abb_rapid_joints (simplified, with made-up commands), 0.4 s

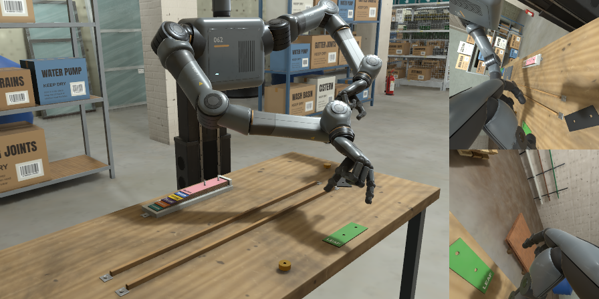R joints 48 7 -56 62 -9 -81 47, 676 -42 125, 11 -54 -83, 99 8 8, 68, tips 17 -12 122, 29 102 124, 6 44 75, -13 40 67. L joints 78 117 -121 120 -18 48 19, 384 301 218, 47 -26 -84, 35 93 -9, 36, tips 17 -10 113, 27 -82 114, 6 -44 74, -13 -40 66. Torso joints 801. Base. Camera 1305 -817 525, -80 52 -28, 55 83 -2
T_ROB_R: MoveAbsJ [47.7,7.3,-56.4,61.6,-8.6,-80.8,47.2], v10, fine, tool0;
T_ROB_R: g_MoveTo 68.1;
T_ROB_R: Set_thumb [17.0,-11.7,122.2];
T_ROB_R: Set_index [28.7,102.2,124.1];
T_ROB_R: Set_middle [5.6,43.6,75.4];
T_ROB_R: Set_ring [-13.1,39.9,66.9];
T_ROB_L: MoveAbsJ [77.6,117.4,-121.2,120.0,-18.4,47.7,19.2], v10, fine, tool0;
T_ROB_L: g_MoveTo 36.1;
T_ROB_L: Set_thumb [17.0,-10.4,113.0];
T_ROB_L: Set_index [27.1,-82.4,114.4];
T_ROB_L: Set_middle [5.6,-43.5,74.5];
T_ROB_L: Set_ring [-13.1,-40.2,66.3];
Set_torso [800.6];
Set_base [0.0,0.0,0.0];

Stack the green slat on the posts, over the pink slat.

T_ROB_R: MoveAbsJ [46.5,3.9,-59.8,50.5,-10.5,-72.6,52.6], v200, fine, tool0;
T_ROB_R: g_MoveTo 41.0;
T_ROB_R: Set_thumb [17.0,7.1,117.6];
T_ROB_R: Set_index [27.5,84.1,117.9];
T_ROB_R: Set_middle [5.6,43.6,75.3];
T_ROB_R: Set_ring [-12.9,39.9,66.8];
T_ROB_L: g_MoveTo 36.7;
T_ROB_L: Set_thumb [17.1,-10.3,113.0];
T_ROB_L: Set_index [26.8,-82.4,114.4];
T_ROB_L: Set_middle [5.6,-43.5,74.6];
T_ROB_L: Set_ring [-13.4,-40.7,66.1];
